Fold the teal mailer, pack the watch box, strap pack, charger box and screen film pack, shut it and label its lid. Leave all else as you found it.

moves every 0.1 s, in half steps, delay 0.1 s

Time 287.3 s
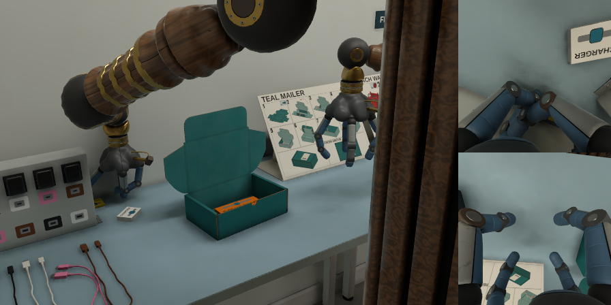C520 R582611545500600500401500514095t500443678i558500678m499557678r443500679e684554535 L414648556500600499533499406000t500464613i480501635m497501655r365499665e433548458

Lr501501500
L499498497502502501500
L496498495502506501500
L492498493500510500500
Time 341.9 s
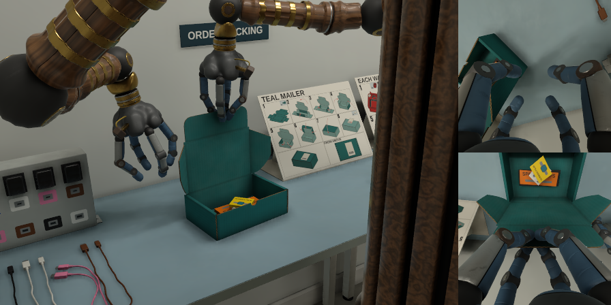C520 R494579546494599509401493514009t500486679i514499680m500515680r486501680e601517555 L448606515523597505423521440070t500545679i545500679m500455679r455500679e430532407

Rt500510495i485501492m500489493r515499492
Rt500512493i483501490m500486491r518499489
Rr517498490
Rt500510494
Rm501487492
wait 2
R509498491502500501500e503496502
R521498475504500505500e515502502
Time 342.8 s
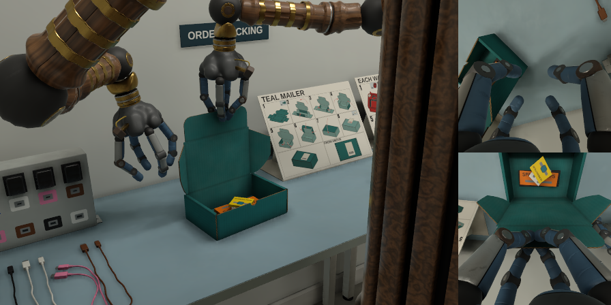C520 R494579546494599509401493514005t500488678i512500679m500513678r488501679e601517555 L448606515523597505423521440070t500545679i545500679m500455679r455500679e430532407

R529502464508500507500
R532504458510500508500
R531506460517500511500
R531510460524500515500
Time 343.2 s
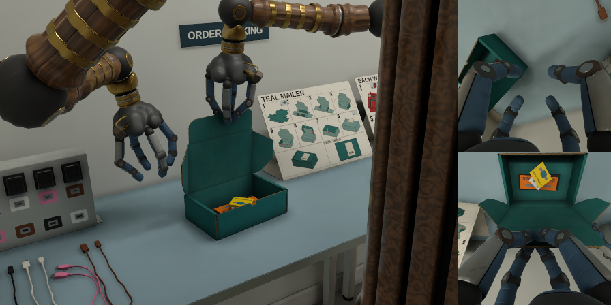C520 R499580540490599514402488513005t500488678i512500679m500513678r488501679e607519554 L448606515523597505423521440070t500545679i545500679m500455679r455500679e430532407

R530514462530500521500r516496491
R529516464534500526500e542524487
R527520467537500528500e537522486
R523524471537500528500e529522484
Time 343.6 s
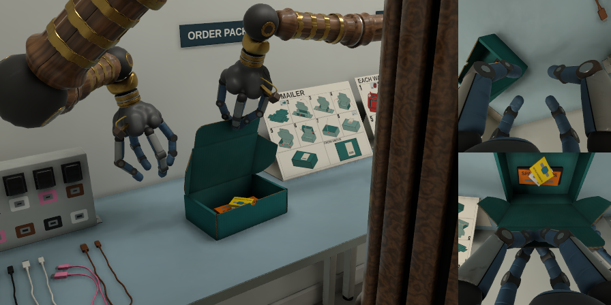C520 R505582532473589538406467508005t500488678i511500679m500513678r488501679e618526551 L448606515523597505423521440070t500545679i545500679m500455679r455500679e430532407

R521528475537500528500e521524482
R519534478537500528500e512524482
R515540481537500528500e502526480
R512546486538500526500e494528478
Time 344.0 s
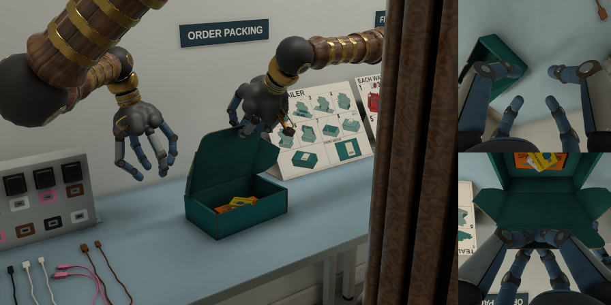C520 R508585527457570557414449498005t500489678i511500678m499513678r488502679e621529548 L449606515522597505423521440070t500545679i545500679m500455679r455500679e430532407

R509552491538500526500m501487492r517498490e487532474
R506552494538500526500e479534472
R504550497538500526500e474534469
R501550503536500527500e469536465
